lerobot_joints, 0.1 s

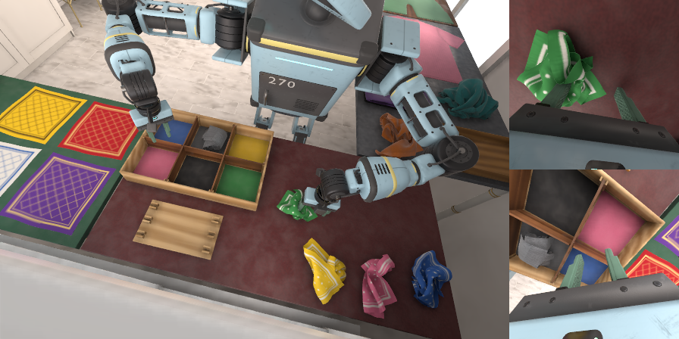R joints 126 86 -109 126 88 -85 -5, 358 -411 154, 1 0 -100, 70 -72 1, 40. L joints 100 39 -103 109 74 -73 74, 434 163 18, 0 -1 -100, -1 100 -1, 79. Torso joints 447. Base. Camera 785 -43 793, -51 -4 -86, -22 97 9
{"right_j1.pos": 126.2, "right_j2.pos": 86.4, "right_j3.pos": -108.9, "right_j4.pos": 125.9, "right_j5.pos": 87.6, "right_j6.pos": -85.4, "right_j7.pos": -4.8, "right_grip.pos": 36, "left_j1.pos": 100.2, "left_j2.pos": 38.6, "left_j3.pos": -103.1, "left_j4.pos": 108.6, "left_j5.pos": 74.4, "left_j6.pos": -73.5, "left_j7.pos": 73.7, "left_grip.pos": 72, "t1.pos": 446.5, "forward.pos": 0.0, "left.pos": 0.0, "turn_left.pos": 0.0}

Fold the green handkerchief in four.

{"right_j1.pos": 126.2, "right_j2.pos": 86.4, "right_j3.pos": -108.9, "right_j4.pos": 125.9, "right_j5.pos": 87.6, "right_j6.pos": -85.4, "right_j7.pos": -4.8, "right_grip.pos": 36, "left_j1.pos": 100.2, "left_j2.pos": 38.2, "left_j3.pos": -103.2, "left_j4.pos": 108.2, "left_j5.pos": 74.6, "left_j6.pos": -73.8, "left_j7.pos": 73.6, "left_grip.pos": 82, "t1.pos": 446.5, "forward.pos": 0.0, "left.pos": 0.0, "turn_left.pos": 0.0}
